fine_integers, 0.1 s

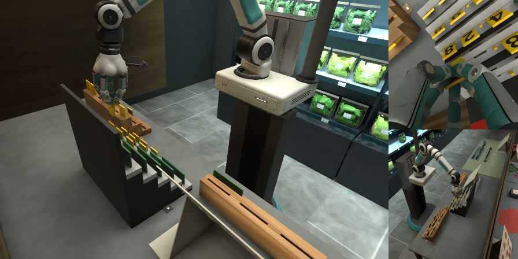R 611 -150 255, 11 0 -99, 99 -1 11, 12, tips 0 -11 146, 10 -3 147, 8 14 147, -7 14 147, -9 -3 149. Base. Camera 925 573 627, -58 -61 -55, -74 68 3
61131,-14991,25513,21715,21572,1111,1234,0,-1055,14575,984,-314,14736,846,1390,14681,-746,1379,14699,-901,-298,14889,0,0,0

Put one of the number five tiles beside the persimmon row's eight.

64017,-12283,24207,21744,21591,1217,0,0,-712,14380,481,86,14446,648,844,14442,-521,806,14397,-308,198,14500,-5,2,0
